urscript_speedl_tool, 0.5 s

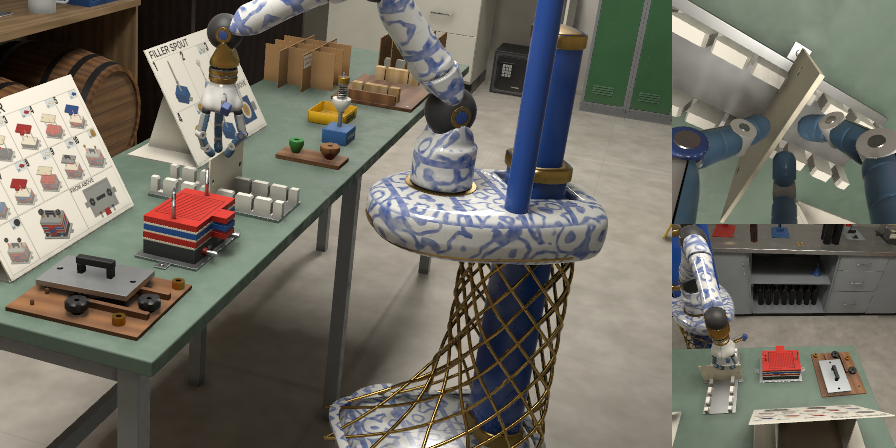R -193 657 1979, -1 100 0, -95 -1 32, 24, tips 0 -20 147, 17 10 146, -17 10 146. Base. Camera 1635, 3 38 93, 100 -8 0

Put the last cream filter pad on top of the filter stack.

speedl(in_tool([0.000, 0.000, 0.021, 0.01, -0.01, 0.00]), a=5)
rq_move(213)
set_thumb([0.000, 0.000, 0.000])
set_index([0.000, 0.000, 0.000])
set_middle([0.000, 0.000, 0.000])
set_base([0.000, 0.000, 0.000])
